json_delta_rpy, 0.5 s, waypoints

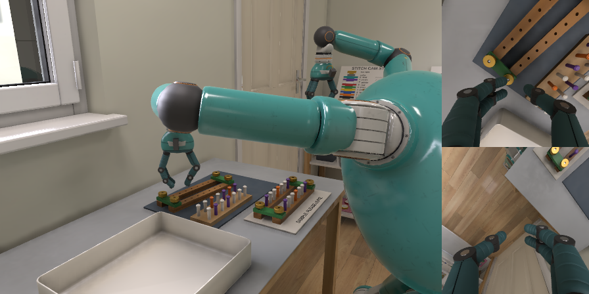R 348 -348 253, -1 0 -100, 68 74 -1, 29, tips 0 -24 145, 12 23 147, -12 23 147. L 561 209 95, 0 1 -100, -82 -57 -1, 26, tips 0 22 145, 12 -21 147, -12 -21 147. Base. Camera -55 900 445, 54 -80 -27, -83 -56 -2

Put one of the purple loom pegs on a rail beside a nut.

{"right": {"position": {"x": 0.0, "y": -0.1, "z": -0.2}, "thumb": {"thumb_x": 0.0, "thumb_y": 0.6, "thumb_z": 0.0}, "index": {"index_x": 0.0, "index_y": 0.3, "index_z": 0.1}, "middle": {"middle_x": 0.0, "middle_y": 0.1, "middle_z": 0.0}}, "left": {"position": {"x": -86.4, "y": -162.4, "z": -19.3}, "rotation": {"roll": 0.1, "pitch": 0.2, "yaw": -6.1}, "grip": 0.15, "thumb": {"thumb_x": 0.0, "thumb_y": -3.6, "thumb_z": -0.5}, "index": {"index_x": 0.0, "index_y": 3.9, "index_z": -0.5}, "middle": {"middle_x": 0.0, "middle_y": 3.0, "middle_z": -0.1}}}
